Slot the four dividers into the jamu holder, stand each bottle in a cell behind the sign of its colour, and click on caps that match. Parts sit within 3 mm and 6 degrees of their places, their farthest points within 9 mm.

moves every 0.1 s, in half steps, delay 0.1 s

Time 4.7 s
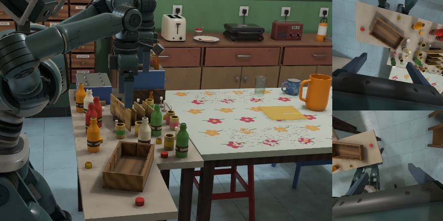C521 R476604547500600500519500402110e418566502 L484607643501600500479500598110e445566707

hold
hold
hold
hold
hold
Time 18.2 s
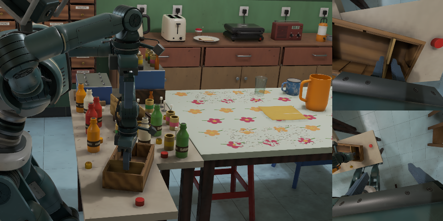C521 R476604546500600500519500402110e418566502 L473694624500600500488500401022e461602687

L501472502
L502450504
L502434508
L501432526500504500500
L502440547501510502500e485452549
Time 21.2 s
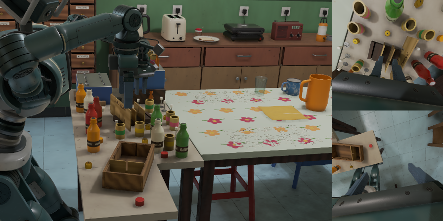C521 R476604546500600500519500402110e418566502 L478670760500600500414499448026e405597755

L502550547500510500500
L500544524502506499500
L499532507
L498516501
L500506500
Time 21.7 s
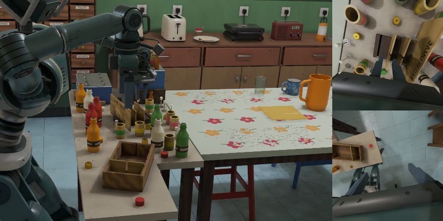C521 R476604546500600500519500402110e418566502 L478681772500600500411500455026e410602754

hold
hold
L498506496
L496514491499502498500
L495526489
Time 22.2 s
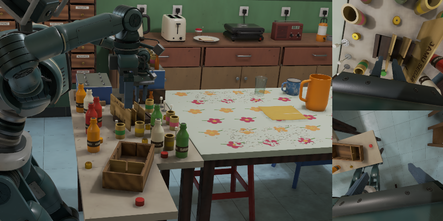C521 R476604546500600500519500402110e418566502 L478683771500600500410500456026e409602755

L496536491
L497538495
L499534498
L500524500
L500518500
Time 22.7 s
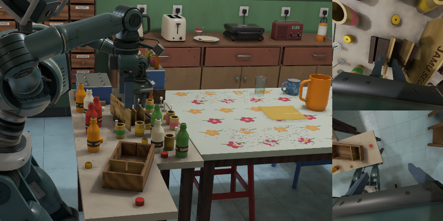C521 R476604546500600500519500402110e418566502 L477692770500600500410500456026e410605754

hold
hold
L500500500
L500500500500500500474
hold
hold
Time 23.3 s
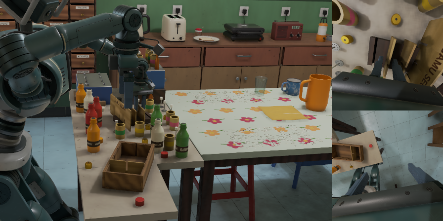C521 R476604546500600500519500402110e418566502 L477694770501600500410501456021e411606754

hold
hold
hold
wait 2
L500488500
L500472500
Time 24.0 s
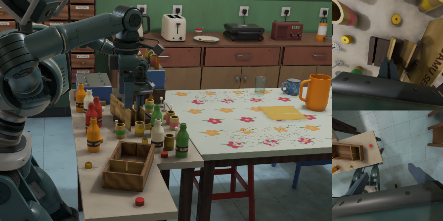C521 R476604546500600500519500402110e418566502 L477694770501600500410501456004e411606754

L500446500
L502424499
L502412499e480464505
L501412493500498500500
L501422473500494500500
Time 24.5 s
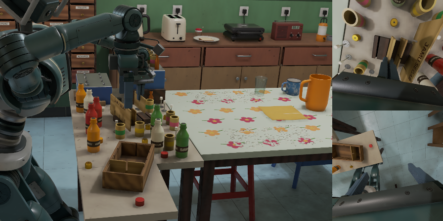C521 R476604546500600500519500402110e418566502 L477678770501600500410501456004e407600755

L500436453500490500500
L501448431500484500500
L500458414500480500500
L499466403500478500500
L499474399500478500500e511482495
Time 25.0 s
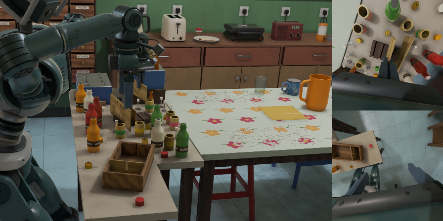C521 R476604546500600500519500402110e418566502 L477661755501600500416501446004e402595756

L500482396500478500500e518478492
L500488396498478501500
L499492397498476501500
L500492394500476500500
L500494394500476500500
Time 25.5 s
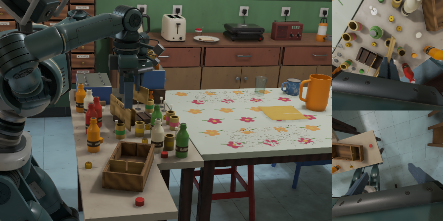C521 R476604546500600500519500402110e418566502 L477656726501600500429501429004e407590754

L500496394498476501500e550478475
L500498394498476501500e556476468
L500498396500478500500e557478465
L500498396499478498500e558482460
L499498397499476498500e560482453
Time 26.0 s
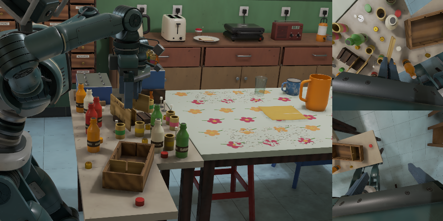C521 R476604546500600500519500402110e418566502 L476655695500600501448501415004e425583744

L498502395500476500500e562484447
L500504396498476501500e563486440
L500508396498476501500
L499514397500478500500
L499522397499478498500
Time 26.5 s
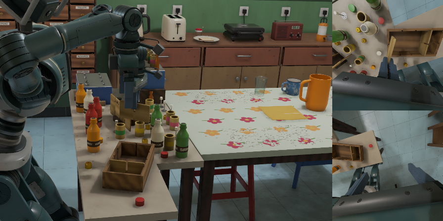C521 R476604546500600500519500402110e418566502 L476656669500600500467500406004e439580730

L500528401499478498500
L499540412498480501500
L499550428498484501500
L499558450499488498500e528524447
L499562470499494498500
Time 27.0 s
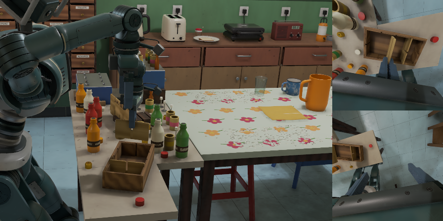C521 R476604546500600500519500402110e418566502 L476666644499600500485500401004e453585710

L498550486
L498534496500498500500
L500516500
hold
hold
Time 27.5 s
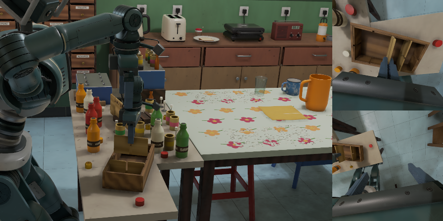C521 R476604546500600500519500402110e418566502 L475677639500600500489500401004e456590704

hold
L500502500
L500508500
L498518501
L498524501
L500518500
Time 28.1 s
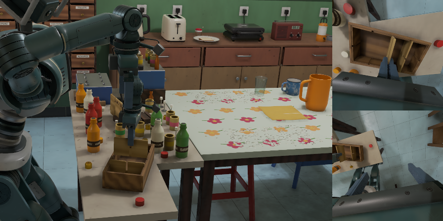C521 R476604546500600500519500402110e418566502 L475680639500600500488500401004e457591704

hold
hold
hold
L500510500
L500522500
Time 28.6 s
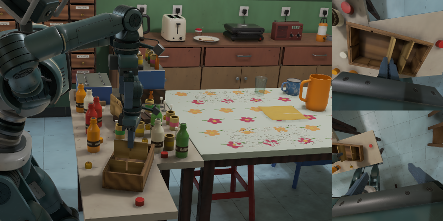C521 R476604546500600500519500402110e418566502 L475682639500600500488500401004e457593703

L500536500
L500544500
L498540501
L500532500
L500524500
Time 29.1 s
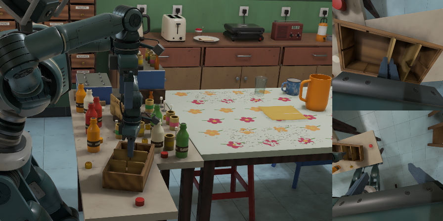C521 R476604546500600500519500402110e418566502 L475692639500600500488500401004e458599702

L500518500
hold
hold
hold
L498504501500500500518
hold
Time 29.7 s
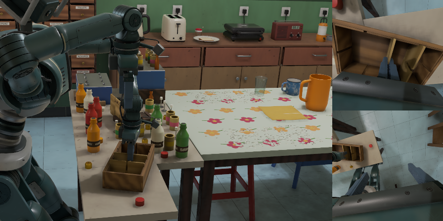C521 R476604546500600500519500402110e418566502 L475694639500600500488500401004e458601701

hold
hold
L500492500
L502482499
L502462499
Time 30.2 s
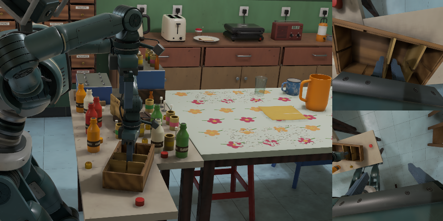C521 R476604546500600500519500402110e418566502 L475694639500600500488500401022e458600701

L501438502
L499428516500504500500e487448524
L498430534500508500500
L498438554500512500500
L497448574500518500500
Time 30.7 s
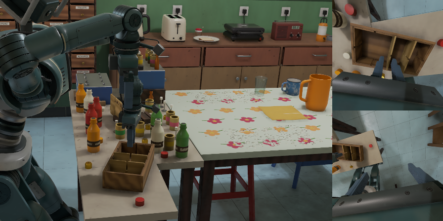C521 R476604546500600500519500402110e418566502 L475678643500600500485500401022e455590707

L496460590500520500504
L493472600501522502500
L493480604501524502500
L493486604501524502500
L494492606501524502500e432500571
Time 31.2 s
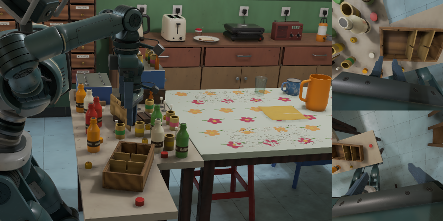C521 R476604546500600500519500402110e418566502 L474668667500600500466500406026e442585729

L494498606500524500500e430504563
L494498606500524500500e428508558
L491500605501524502500e431512550
L494502606501524502500
L494502606500526500500
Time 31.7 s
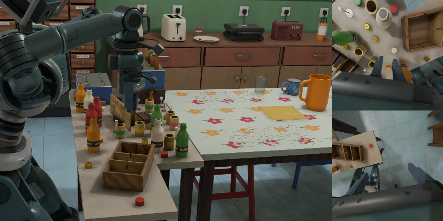C521 R476604546500600500519500402110e418566502 L472667697500600500446500416026e422586747

L494504606502526499500e433532536
L494504606502524499500e438532529
L491506605501524502500
L493506604500524500500
L493510604500524500500
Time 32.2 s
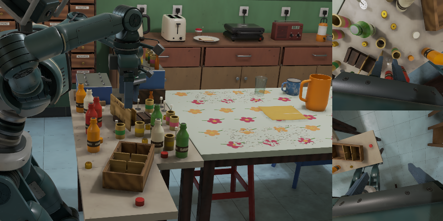C521 R476604546500600500519500402110e418566502 L470668729500600500427500432026e401595756

L493514604501524502500
L493518604501524502500
L494524602500524500500
L495534588500522500500
L496542568502518499500
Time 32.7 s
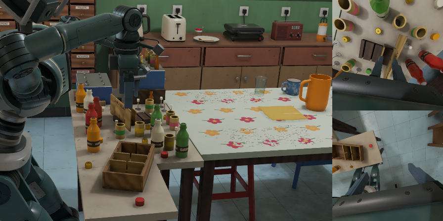C521 R476604546500600500519500402110e418566502 L469672755500600499414499448026e396598758

L498542543502512499500
L498536521
L500524504
L500510500
hold
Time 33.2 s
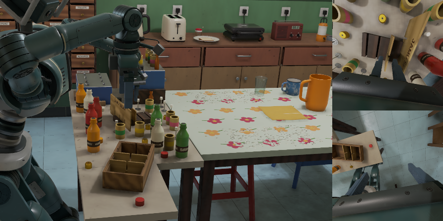C521 R476604546500600500519500402110e418566502 L468682765500600500410500456026e398601758

hold
L499506498
L497516497499500498500
L497530497
L496540500501500497500
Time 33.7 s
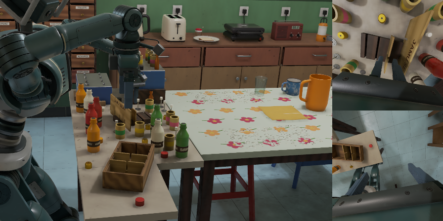C521 R476604546500600500519500402110e418566502 L468684765501600500410501456026e398602758

L498538501
L499530498500500500500
L501524497
L500518500
hold
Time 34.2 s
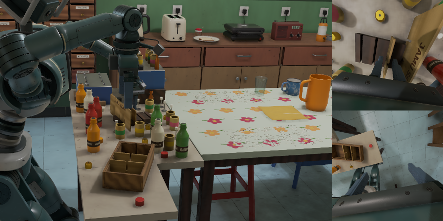C521 R476604546500600500519500402110e418566502 L468693765501600500410501456026e400604757

L500502500
L500500500500500500474
hold
hold
hold
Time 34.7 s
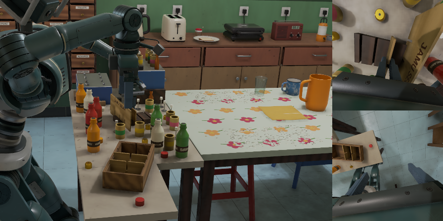C521 R476604546500600500519500402110e418566502 L468694765501600500410501456006e401605757

hold
hold
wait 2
L500488500
L500470500
L500444500
